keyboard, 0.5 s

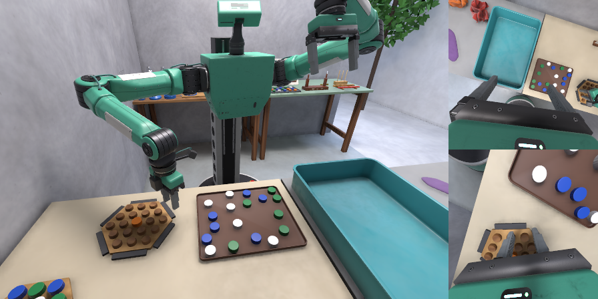R -174 466 486, 0 100 0, 73 0 -68, 39. L 288 83 576, 13 92 -36, -96 3 -27, 110. Base. Camera 1313, 0 50 87, 100 1 0

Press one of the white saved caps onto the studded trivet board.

R> d95 f10 w35
